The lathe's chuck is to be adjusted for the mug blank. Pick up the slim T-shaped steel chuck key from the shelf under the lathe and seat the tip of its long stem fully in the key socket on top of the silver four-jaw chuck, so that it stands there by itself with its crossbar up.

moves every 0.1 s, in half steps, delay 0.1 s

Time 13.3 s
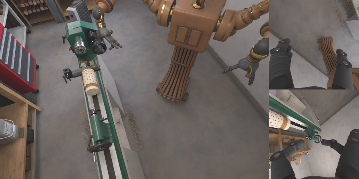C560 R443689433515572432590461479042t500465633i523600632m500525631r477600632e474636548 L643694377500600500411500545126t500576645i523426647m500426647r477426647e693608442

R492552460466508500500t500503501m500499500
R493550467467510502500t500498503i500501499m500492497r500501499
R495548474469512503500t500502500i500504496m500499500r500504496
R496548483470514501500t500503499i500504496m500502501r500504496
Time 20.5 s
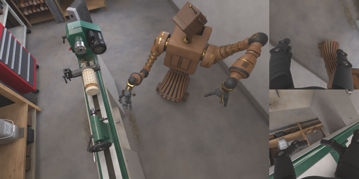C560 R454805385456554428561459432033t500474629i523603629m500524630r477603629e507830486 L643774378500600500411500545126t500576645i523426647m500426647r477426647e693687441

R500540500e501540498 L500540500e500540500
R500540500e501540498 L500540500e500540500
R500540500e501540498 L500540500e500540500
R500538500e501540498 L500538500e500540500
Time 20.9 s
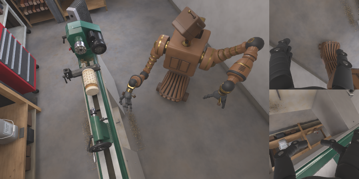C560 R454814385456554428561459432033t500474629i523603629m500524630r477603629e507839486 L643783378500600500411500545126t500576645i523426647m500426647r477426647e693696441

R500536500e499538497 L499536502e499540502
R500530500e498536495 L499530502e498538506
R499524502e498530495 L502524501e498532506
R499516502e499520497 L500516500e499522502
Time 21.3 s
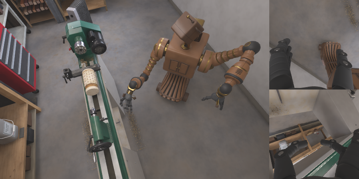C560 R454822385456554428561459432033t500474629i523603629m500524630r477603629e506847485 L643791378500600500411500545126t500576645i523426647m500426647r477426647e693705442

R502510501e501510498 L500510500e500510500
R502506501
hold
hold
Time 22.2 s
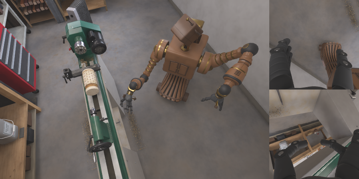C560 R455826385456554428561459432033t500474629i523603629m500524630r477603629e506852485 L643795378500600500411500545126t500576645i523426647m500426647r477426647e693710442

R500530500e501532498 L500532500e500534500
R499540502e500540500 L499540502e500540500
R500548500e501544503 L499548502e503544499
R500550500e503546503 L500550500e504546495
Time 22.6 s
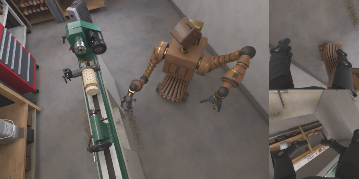C560 R454835385456554428561459432033t500474629i523603629m500524630r477603629e506861486 L643804378500600500411500545126t500576645i523426647m500426647r477426647e693718442

R500546500e504544501 L502548501e501544496
R500540500e500542500 L502542501e501542498
R500540500e501540498 L500538500e500540500
R500540500e500540500 L500540500e500540500
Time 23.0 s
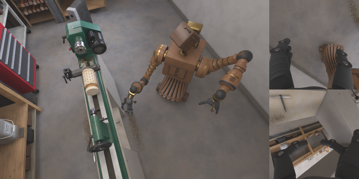C560 R454845385456554428561459432033t500474629i523603629m500524630r477603629e507870486 L643814378500600500411500545126t500576645i523426647m500426647r477426647e693728442

R499542502e502540501 L500542500e500540500
R499538502e500540500 L500540500e500540500
R500538500e501540498 L499540502e500540500
R500538500e501540498 L499538502e500540500
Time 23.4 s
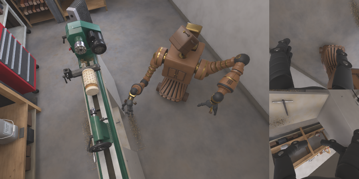C560 R454854385456554428561459432033t500474629i523603629m500524630r477603629e507879486 L643823378500600500411500545126t500576645i523426647m500426647r477426647e693737441

R502538501e501540498 L500536500e499540502
R502540501e501540498 L500540500e500542500
R500540500e501540498 L502540501e500542500
R500540500e500540500 L502540501e500542500
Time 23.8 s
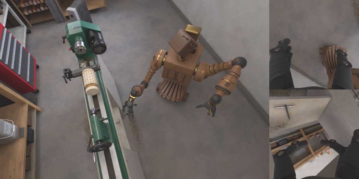C560 R455862385456554428561459432033t500474629i523603629m500524630r477603629e507886486 L643831378500600500411500545126t500576645i523426647m500426647r477426647e693744441

R500540500e500540500 L500542500e501542498
R500540500e500540500 L500540500e500540500
R500540500e500540500 L500538500e500540500
R499538502e500540500 L500538500e500540500
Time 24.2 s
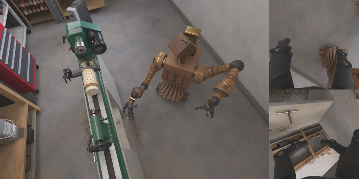C560 R454871385456554428561459432033t500474629i523603629m500524630r477603629e507895486 L643840378500600500411500545126t500576645i523426647m500426647r477426647e694753441

R499538502e501540498 L500538500e500540500
R500540500e501540498 L500540500e500540500
R500540500e501540498 L500540500e500540500
R500538500e501540498 L499540502e500540500
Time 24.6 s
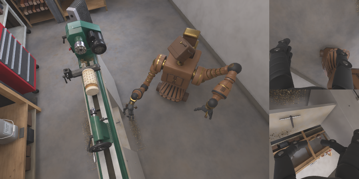C560 R454880385456554428561459432033t500474629i523603629m500524630r477603629e507904486 L643849378500600500411500545126t500576645i523426647m500426647r477426647e693762441

R500540500e501540498 L499540502e500540500
R500540500e501540498 L500540500e500540500
R500536500e501540498 L500536500e499540502
R500528500e498536495 L500528500e498538506
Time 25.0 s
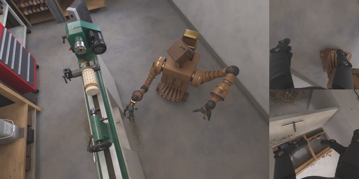C560 R454889385456554428561459432033t500474629i523603629m500524630r477603629e507913486 L643858378500600500411500545126t500576645i523426647m500426647r477426647e693771441

R500520500e498526495 L502520501e498528506
R499512502e499514497 L500510500e499514502
R501504503
hold
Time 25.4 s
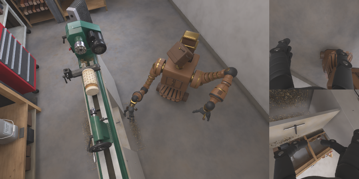C560 R454893385456554428561459432033t500474629i523603629m500524630r477603629e506919485 L643862378500600500411500545126t500576645i523426647m500426647r477426647e693777442

hold
hold
hold
R485504490506504496500
R467508481512506492500
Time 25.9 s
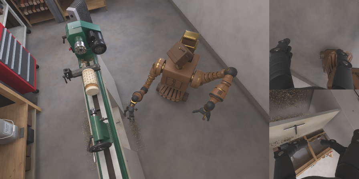C560 R454893385456554429560459432033t500474629i523603629m500524630r477603629e506919485 L643862378500600500411500545126t500576645i523426647m500426647r477426647e693777442

R451512472520508488500
R439514470523512485500
R441512471524512483500
R445512477524510483500
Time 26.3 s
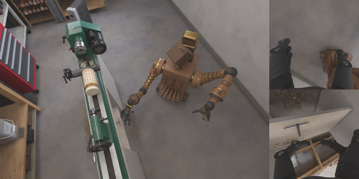C560 R443896379457568441551464422033t500474629i523603629m500524630r477603629e502909476 L643862378500600500411500545126t500576645i523426647m500426647r477426647e693777442

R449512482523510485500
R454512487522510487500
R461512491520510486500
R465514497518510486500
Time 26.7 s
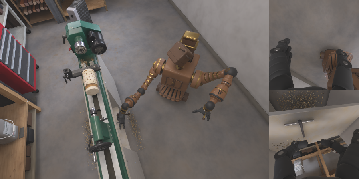C560 R432900375462582457541474413033t500474629i523603629m500524630r477603629e497892465 L643862378500600500411500545126t500576645i523426647m500426647r477426647e693777442

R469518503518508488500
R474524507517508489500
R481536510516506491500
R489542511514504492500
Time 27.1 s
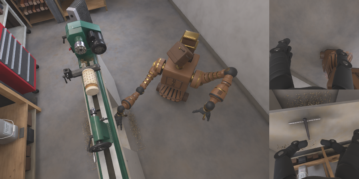C560 R425906377469591473533484407033t500474629i523603629m500524630r477603629e493874459 L643862378500600500411500545126t500576645i523426647m500426647r477426647e693777442

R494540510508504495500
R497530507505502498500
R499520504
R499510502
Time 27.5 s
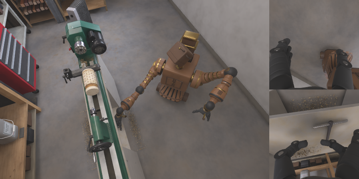C560 R424913379471593478531488406033t500474629i523603629m500524630r477603629e493872459 L643862378500600500411500545126t500576645i523426647m500426647r477426647e693777442

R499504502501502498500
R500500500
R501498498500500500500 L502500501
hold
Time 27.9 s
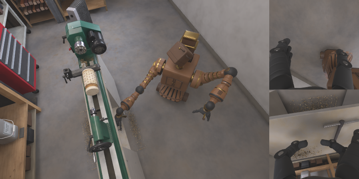C560 R424914379471593479530488405033t500474629i523603629m500524630r477603629e493871459 L643862378500600500411500545126t500576645i523426647m500426647r477426647e693777442

R501500498499498502500
R506498485496496505500t500503499i500499501m500496499r500499501
R512496468491492507500t500502500i500500501m500498500r500500501
R519494451487488512500t500504498i500498502m500495498r500498502
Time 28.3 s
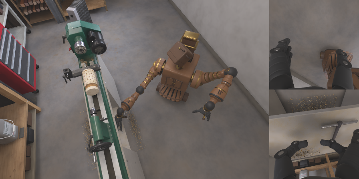C560 R425914376470592476533486407030t500475629i523602629m500523630r477602629e494872458 L643862378500600500411500545126t500576645i523426647m500426647r477426647e693777442

R521496440483484515500t500501500i500500499m500500501r500500499
R523502436482482514500t500502499i500499501m500496499r500499501
R520506443484484513500t500500501i500503497m500502501r500503497
R516512459490490509500
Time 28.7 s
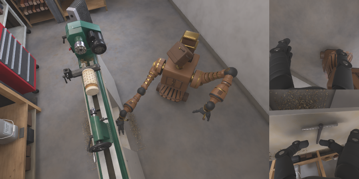C560 R430914363464585461545479413025t500477628i523600632m500520630r477600632e498875456 L643862378500600500411500545126t500576645i523426647m500426647r477426647e693777442

R507516475i500503497m500502501r500503497
R502518488497500501500
R501516496
R500516500i500503497r500503497
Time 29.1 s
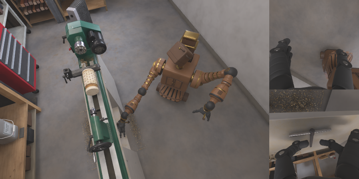C560 R432917358463583458548478415027t500477629i523601631m500522631r477601631e500874455 L643862378500600500411500545126t500576645i523426647m500426647r477426647e693777442

R500510500
R499506502
R499504502
R500504500t500499500
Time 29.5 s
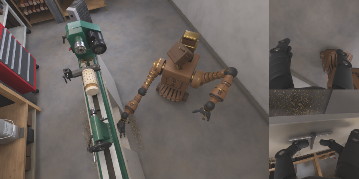C560 R431919358463583457548478415027t500477629i523601631m500522631r477601631e500875455 L643862378500600500411500545126t500576645i523426647m500426647r477426647e693777442

hold
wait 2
R499506502
R499508504t500503501i500502498m500496500r500502498
Rt500504501m500495500
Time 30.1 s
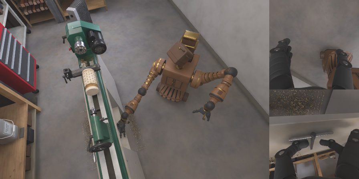C560 R431919358463582457548478415027t500477628i523601631m500522631r477601631e500875455 L643862378500600500411500545126t500576645i523426647m500426647r477426647e693777442

Rt500504501m500495500
Rt500504500m500495500
Rt500503500m500495500
Rt500503500m500495500
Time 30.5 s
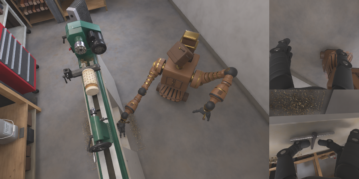C560 R431920359463583458548478415018t500481629i523600632m500516631r477600632e500875455 L643862378500600500411500545126t500576645i523426647m500426647r477426647e693777442

Rt500503500m500495500
Rt500504500m500495500
Rt500504500m500495500
Rt500504500m500495500
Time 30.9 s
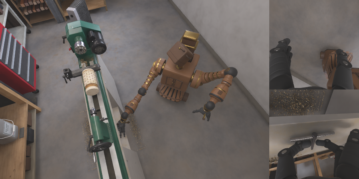C560 R431920359463583458548478415009t500484629i523600632m500511631r477600632e500875455 L643862378500600500411500545126t500576645i523426647m500426647r477426647e693777442

Rt500504500m500499500
Rt500502498i500502498m500494496r500502498
Rt500505496i500499501m500489492r500499501
Rt500508494i500496503m500484489r500496503
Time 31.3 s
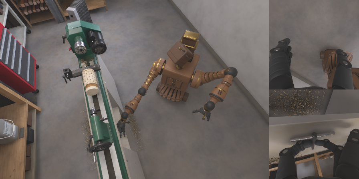C560 R431920359463582457548478415005t500487629i523600632m500509631r477600632e500875455 L643862378500600500411500545126t500576645i523426647m500426647r477426647e693777442

R502504501i500494505r500494505
Rt500509495i500493505m500483490r500493505
Ri500493505r500493505
R502500501
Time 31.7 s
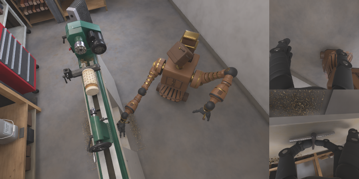C560 R431920359463582457548478415005t500486628i523594637m500509631r477594637e500876455 L643862378500600500411500545126t500576645i523426647m500426647r477426647e693777442

R500496500i500495503r500495503
R500494500
R500492500t500507496i500496502m500488492r500496502
Rt500505497i500496502m500493495r500496502
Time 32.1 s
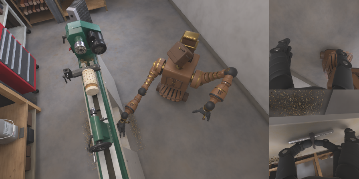C560 R431920359463583458548478415004t500486629i523587641m500507631r477587641e500875455 L643862378500600500411500545126t500576645i523426647m500426647r477426647e693777442

Ri500496502r500496502
Ri500496502r500496502
Ri500496502r500496502
hold
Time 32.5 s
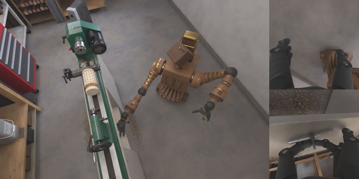C560 R431919359463583457548478415004t500486629i523582644m500508631r477581644e500875455 L643862378500600500411500545126t500576645i523426647m500426647r477426647e693777442

hold
Ri500498501r500498501
R500496500
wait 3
R499498515
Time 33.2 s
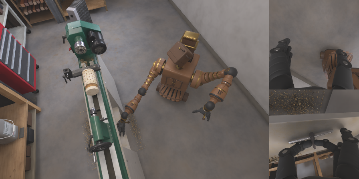C560 R431919359463583457548478415004t500486629i523579645m500508631r477579645e500875455 L643862378500600500411500545126t500576645i523426647m500426647r477426647e693777442

R497496531
R493498551
R489496567t500506496i500499500m500491494r500499500
R489498579t500507495m500489493
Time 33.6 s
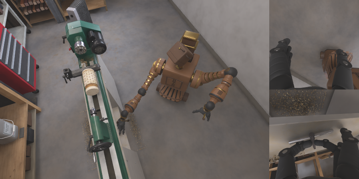C560 R430918365463583457548478415004t500486629i523579645m500508631r477579645e499886460 L643862378500600500411500545126t500576645i523426647m500426647r477426647e693777442

R487498585t500508495m500488492
R489500579t500509494m500486491
R489502567t500510494m500485490
R492504548
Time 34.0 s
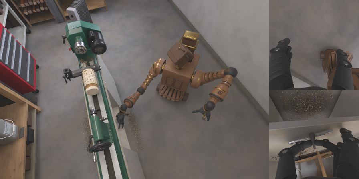C560 R428918382463582457548478415004t500486629i523578645m500508631r477578645e495900473 L643862378500600500411500545126t500576645i523426647m500426647r477426647e693777442

R495504530
R496504516
Rt500508495m500487492
R500500500t500503498m500495497
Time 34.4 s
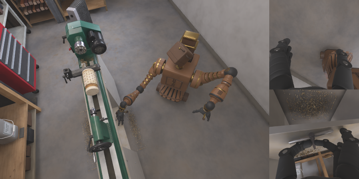C560 R427919390463582457548478415004t500486629i523578645m500508631r477578645e493904480 L643862378500600500411500545126t500576645i523426647m500426647r477426647e693777442

R500500500t500499500m500501500
Rt500498500m500502500
Rt500496500m500504500
Rt500495500m500505500
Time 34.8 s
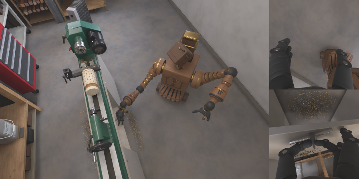C560 R426919390463583457548478415006t500485629i523578645m500509631r477578645e493904480 L643862378500600500411500545126t500576645i523426647m500426647r477426647e693777442

Ri500511494m500507500r500511494
Rt500498500i500516491r500516491
Rr500516490
Ri500512491r500514490
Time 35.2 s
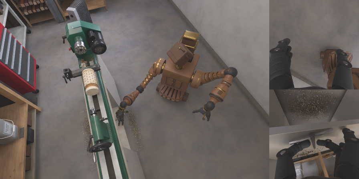C560 R426919390463583457548478415016t500481629i523590639m500515631r477589639e493904480 L643862378500600500411500545126t500576645i523426647m500426647r477426647e693777442

R500498500501500498500t500499500i500510492m500503500
R497498497512498492500t500495500i500508494m500506500r500506495
R495500496523496485500r500504497
R498500495529496481500 L500500500
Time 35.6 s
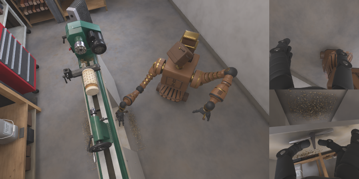C560 R426920390466585460548480415021t500480629i523601631m500518631r477600631e492902478 L643862378500600500411500545126t500576645i523426647m500426647r477426647e693777442

R499502497529496481500
R500500500526496482500
R500502500524498483500
R500502500518498488500i500500499
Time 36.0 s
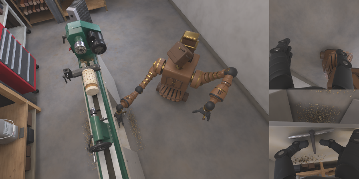C560 R426920390479595479549491413028t500476629i523602630m500522631r477603629e490885467 L643862378500600500411500545126t500576645i523426647m500426647r477426647e693777442

R502502501509500493500
R500506500i500501499
R500506500500500500500
R500506500t500500501i500499500
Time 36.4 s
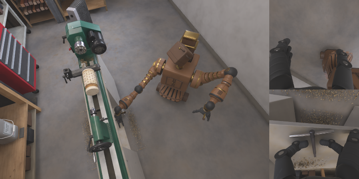C560 R426921390485598487549496413028t500476628i523600632m500522631r477602629e490874462 L643862378500600500411500545126t500576645i523426647m500426647r477426647e693777442

Ri500504497
Ri500502498
hold
Ri500504496
Rt500504501i500503497m500495500
hold
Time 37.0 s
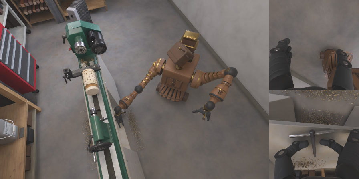C560 R426921390485598487549496413028t500476628i523600631m500522631r477602629e490874462 L643862378500600500411500545126t500576645i523426647m500426647r477426647e693777442

Rt500504501m500495500
Rt500503501m500495500
Rm500495500
Rt500503501m500495500
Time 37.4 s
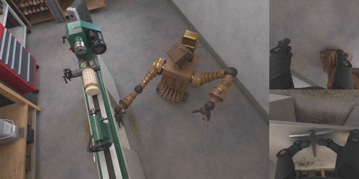C560 R426921390485598487549496413018t500480628i523600632m500516631r477602629e490874462 L643862378500600500411500545126t500576645i523426647m500426647r477426647e693777442

Rt500503500m500495499
Rt500504500m500495499
Rt500504500m500495500
Rm500495500
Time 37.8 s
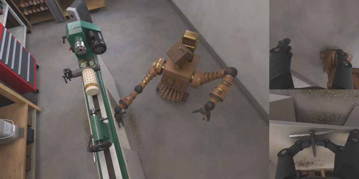C560 R426921390485598487549496413009t500483628i523600632m500510630r477602629e490874462 L643862378500600500411500545126t500576645i523426647m500426647r477426647e693777442

Rt500499500m500499499
Rt500503498i500501499m500494495r500497503
Rt500506496i500498502m500488492r500494505
Rt500508496i500494504m500486491r500494505
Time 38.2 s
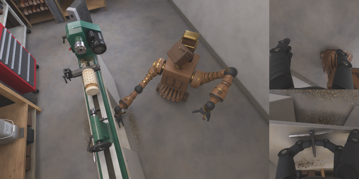C560 R426921390485598487549496413006t500485628i523600632m500508630r477602630e490874462 L643862378500600500411500545126t500576645i523426647m500426647r477426647e693777442

Ri500492506r500494505
Rt500509496i500493505m500487492r500494505
R499502502m500486492r500494505
R499498502t500509496r500494504
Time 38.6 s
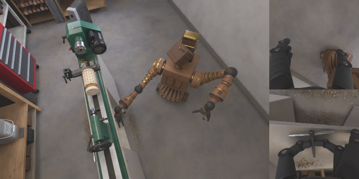C560 R426921389486598486549495413003t500486628i523598633m500507629r477594637e490874463 L643862378500600500411500545126t500576645i523426647m500426647r477426647e693777442

R499490502
R499482502i500494505r500497502
R499478502i500493505r500496502
R501472503496502505500t500506497i500493504m500490494r500496502
